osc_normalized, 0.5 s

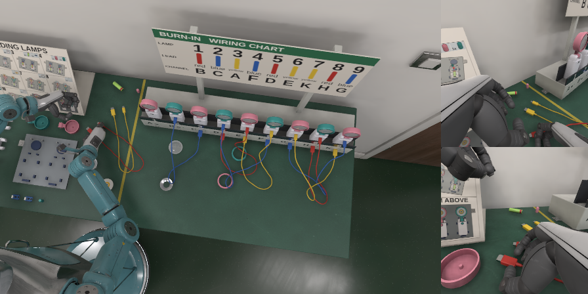R 607 62 -1, 29 53 -79, 89 -46 2, 12, tips 17 27 107, 18 65 107, 7 43 74. L 641 93 128, -11 -61 -79, -98 17 0, 12, tips 17 -28 106, 18 -66 107, 7 -43 74. Base. Camera 349 -532 1357, 24 6 -97, 26 -97 1

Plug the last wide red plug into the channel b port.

[0.001, -0.003, -0.003, 0.000, 0.000, 0.000, 0.92, -0.002, 0.016, -0.002, 0.009, -0.037, -0.003, 0.000, 0.000, 0.000, 0.000, 0.000, 0.000, 0.000, 0.000, 0.000, 0.76, 0.000, 0.000, 0.000, 0.000, 0.000, 0.000, 0.000, 0.000, 0.000, 0.000, 0.000, 0.000]
